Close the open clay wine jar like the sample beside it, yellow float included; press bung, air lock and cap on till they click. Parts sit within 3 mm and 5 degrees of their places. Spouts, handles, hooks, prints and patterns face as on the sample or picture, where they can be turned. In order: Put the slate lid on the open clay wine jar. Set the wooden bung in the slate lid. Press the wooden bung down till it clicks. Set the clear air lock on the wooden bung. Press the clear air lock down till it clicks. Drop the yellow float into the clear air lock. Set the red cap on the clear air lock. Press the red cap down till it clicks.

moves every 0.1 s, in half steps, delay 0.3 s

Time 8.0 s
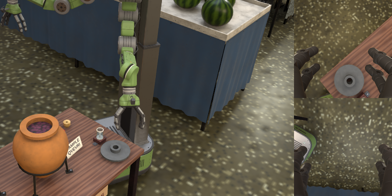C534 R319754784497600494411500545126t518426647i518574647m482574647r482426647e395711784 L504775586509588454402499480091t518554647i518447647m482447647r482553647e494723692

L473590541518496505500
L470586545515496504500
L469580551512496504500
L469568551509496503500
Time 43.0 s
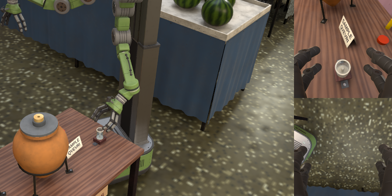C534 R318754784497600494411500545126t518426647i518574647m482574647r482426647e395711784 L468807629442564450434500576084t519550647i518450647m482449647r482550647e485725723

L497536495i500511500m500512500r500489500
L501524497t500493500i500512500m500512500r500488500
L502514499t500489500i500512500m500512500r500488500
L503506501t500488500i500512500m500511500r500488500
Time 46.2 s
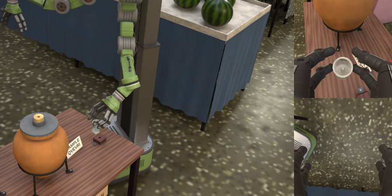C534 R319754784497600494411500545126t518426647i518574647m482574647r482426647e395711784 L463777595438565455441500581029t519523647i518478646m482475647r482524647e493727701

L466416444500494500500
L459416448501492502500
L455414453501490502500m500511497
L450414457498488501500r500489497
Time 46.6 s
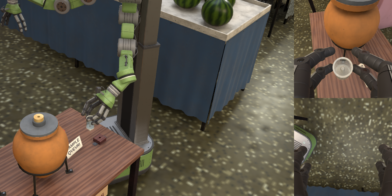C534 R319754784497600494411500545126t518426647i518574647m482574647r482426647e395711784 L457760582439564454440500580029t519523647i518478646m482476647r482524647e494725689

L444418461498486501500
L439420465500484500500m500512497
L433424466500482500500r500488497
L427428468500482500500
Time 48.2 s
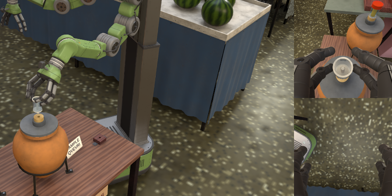C534 R318754784497600494411500545126t518426647i518574647m482574647r482426647e395711784 L408722555460564434414500552029t519523647i518478647m482476647r482524647e471707659

hold
Lr500485495
Lm500515495r500484495
hold
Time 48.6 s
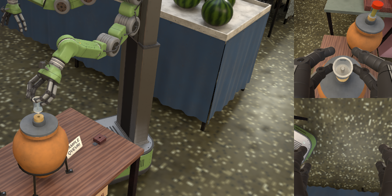C534 R319754784497600494411500545126t518426647i518574647m482574647r482426647e395711784 L408722555460564434415500552029t519523647i518478647m482476647r482524647e472707659

L502504503502500499500m500516495
L502514503503500498500
L501518502503500498500r500483495
L501516502
L501512502r500483494
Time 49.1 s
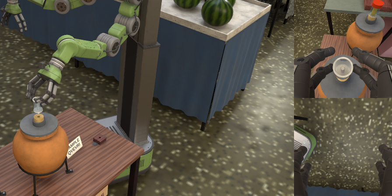C534 R319754784497600494411500545126t518426647i518574647m482574647r482426647e395711784 L408723555460565435415500552029t519523647i518478647m482476647r482524647e471707659

L501512502
L503512501m500517495
L504516502r500482494
L503518501m500517494
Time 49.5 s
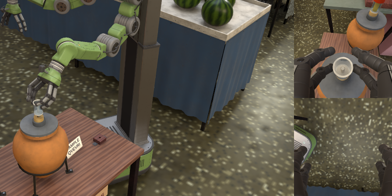C534 R318754784497600494411500545126t518426647i518574647m482574647r482426647e395711784 L408727555461566436415500552029t519523647i518478647m482476647r482524647e471708659

L501518502
L501512502m500518494
hold
hold
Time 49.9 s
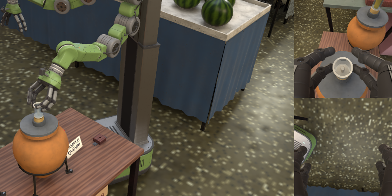C534 R319754784497600494411500545126t518426647i518574647m482574647r482426647e395711784 L408730555461566436415500552029t519523647i518478647m482476647r482524647e472709659

L503504501t500503500i500497500m500515494r500484494
Lt500508500i500491500m500509495r500491495
Lt500513500i500486500m500502497r500498497
Lt500515500i500484500m500495499r500505498
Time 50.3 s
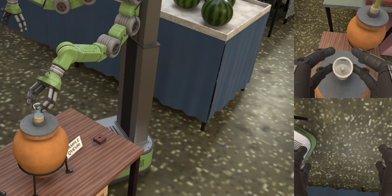C534 R319754784497600494411500545126t518426647i518574647m482574647r482426647e395711784 L408731556461566435415500552029t519523647i518478647m482476647r482524647e472710660

Li500489500m500492500r500508500
Lm500490500r500510500
Lm500489502r500511502
Lm500491502r500509502
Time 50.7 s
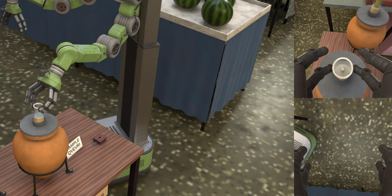C534 R318754784497600494411500545126t518426647i518574647m482574647r482426647e395711784 L408732556461566436415500552059t519538647i518463647m482473645r482526644e472710660

Lm500494501r500506501
hold
Lr500502500
hold
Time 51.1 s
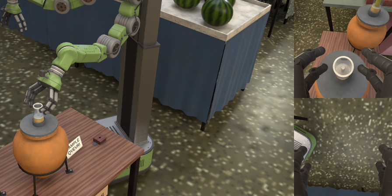C534 R319754784497600494411500545126t518426647i518574647m482574647r482426647e395711784 L408732556461566436415500552065t519541647i518460647m482461647r482539646e472710660

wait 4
L501496502
hold
hold
hold
L503472501t500494500i500506500m500506500r500494500
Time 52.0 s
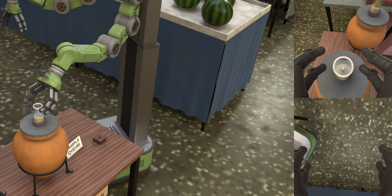C534 R319754784497600494411500545126t518426647i518574647m482574647r482426647e395711784 L408732556461566436415500552066t519541647i518460647m482459646r482541646e472710660

L502446499t500489500i500511500m500511500r500489500
L501450497t500488500i500512500m500512500r500488500
L500476500t500488500i500512500m500512500r500488500
L501490502t500487500i500512500m500512500r500488500
Lt500498500i500502500m500502500r500498500
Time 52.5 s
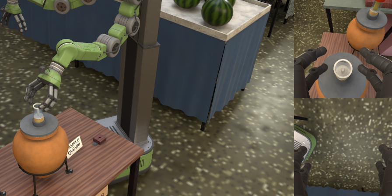C534 R319754784497600494411500545126t518426647i518574647m482574647r482426647e395711784 L408726555461566435415500552055t519536647i518464647m482464646r482536646e471708659

L503498501t500489497i500515496m500515496r500485496
L503500501t500497500i500503500m500502500r500498500
L503502501i500503501m500503501r500497501
L503504501t500490496i500514495m500514495r500486495
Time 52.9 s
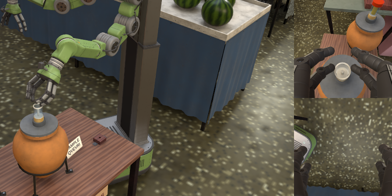C534 R319754784497600494411500545126t518426647i518574647m482574647r482426647e395711784 L408723555461566436415500552029t519522647i518477647m482477647r482523647e471706658

L503506501t499500500i500500501m500500501r500499500
L504506502t500503501i500497501
L502508503r500507503
L501512502t500502501m500497501
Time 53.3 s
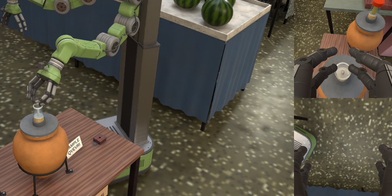C534 R319754784497600494411500545126t518426647i518574647m482574647r482426647e395711784 L408723555461566436415500552015t519516646i518485646m482484645r482516645e471707658

L501520502503500501500
L502530503506500498500
L502544503508500497500
L502556503508500494500r500501501
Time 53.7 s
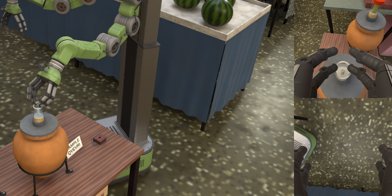C534 R319754784497600494411500545126t518426647i518574647m482574647r482426647e395711784 L408725555461566436415500552020t519518647i518482646m482482647r482517646e471707658

L504564502r500502501
L505570504511500495500
hold
L505572504r500503502
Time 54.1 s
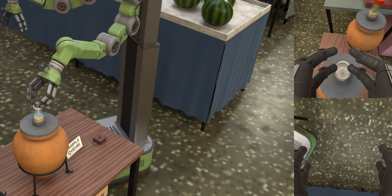C534 R319754784497600493411500545126t518426647i518574647m482574647r482426647e395711784 L408726555461566436414500552020t518518647i518482647m482482646r482517646e471707658

hold
Lm500501502r500503502
L505568504
L505548504508500497500r500504503
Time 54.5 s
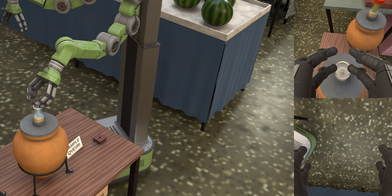C534 R319754785497600493411500545126t518426647i518574647m482574647r482426647e395711784 L408726555461566436414500552020t518518647i518482647m482481646r482517645e470707657

L504524502504500499500m500501502
L503502501501500502500
L503484501r500504502
L503482501499500503500
L503484501m500499500r500501500
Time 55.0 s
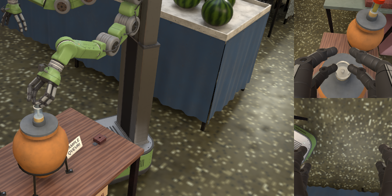C534 R319755784497600493411500545126t518426647i518574647m482574647r482426647e395711784 L408725555461566436415500552020t518518647i518482647m482482647r482517647e471707658

Lr500498499
Lm500500499r500498498
L503496508t500502500i500498500m500498499r500500499
L505486528500504500500t500507500i500492500m500493499r500507499
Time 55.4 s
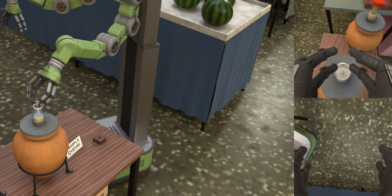C534 R318754784497600494411500545126t518426647i518574647m482574647r482426647e395711784 L408723555461566436415499552020t518518647i518482647m482482648r482520648e471706658

L509476555497508499500t500513500i500487500m500487500r500512500
L504486583496514501500t500516500i500484500m500483500r500516500
L494508599497518502500t500517500i500482500m500482500r500518500
L484540599498520504500
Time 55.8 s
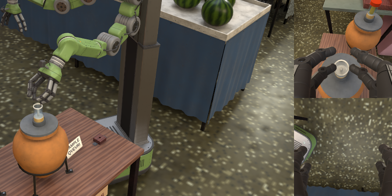C534 R318754784497600494411500545126t518426647i518574647m482574647r482426647e395711784 L408721559459566436415499553029t518523647i518478647m482478646r482522647e472707659

L474564586497522502500
L471584574498522501500
L471592564499520503500i500499500
L474596557499520503500
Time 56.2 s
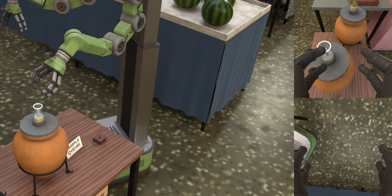C534 R319754784497600494411500545126t518426647i518574647m482574647r482426647e395711784 L407725578451563440423500563066t518541647i518459647m482460647r482541647e478712672

L476596556498520501500
L477598555500520500500
L479598554501520502500
L480600553501520502500
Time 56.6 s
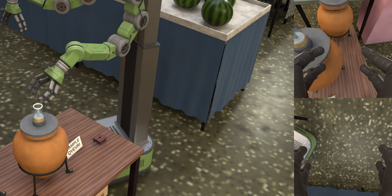C534 R318754784497600494411500545126t518426647i518574647m482574647r482426647e395711784 L400744591442562447433500574068t518542647i518458647m482458647r482542647e484719683

L482600551498518501500
L483598553500518500500
L486598554500520500500
L487598555501520502500
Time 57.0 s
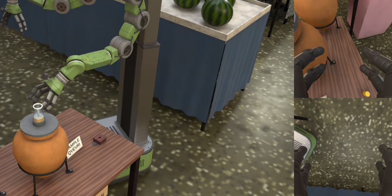C534 R319754784497600494411500545126t518426647i518574647m482574647r482426647e395711784 L395765603435562456444500583068t518542647i518458647m482458647r482542647e487724688

L491598557500520500500
L495596559502522499500
L499594562502522499500
L501588560502520499500
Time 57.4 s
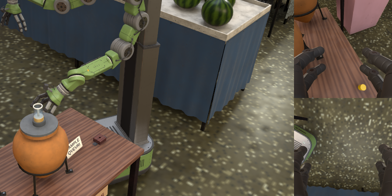C534 R318754784497600494411500545126t518426647i518574647m482574647r482426647e395711784 L392785614430562465455500589068t518542647i518458647m482458647r482542647e489728690

L504582558501520497500
L507568551501518497500
L507552541502514499500
L504528524
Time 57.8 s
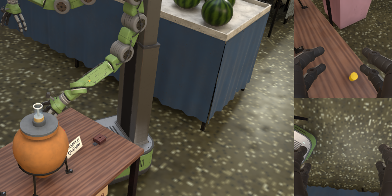C534 R318754784497600494411500545126t518426647i518574647m482574647r482426647e395711784 L392805627426563476469500595068t518542647i518458647m482458647r482542647e488731690

L504510509
hold
hold
hold
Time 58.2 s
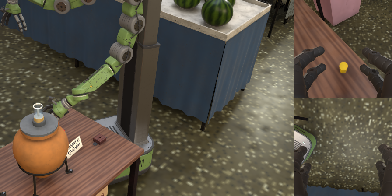C534 R318754784497600494411500545126t518426647i518574647m482574647r482426647e395711784 L392814635425564482477500597068t518542647i518458647m482458647r482542647e488733690

hold
hold
L502500499
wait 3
L494512499t500495500i500506500m500506500r500494500
L487526499500502500500t500489500i500511500m500511500r500489500
L488530501t500488500i500512500m500512500r500488500
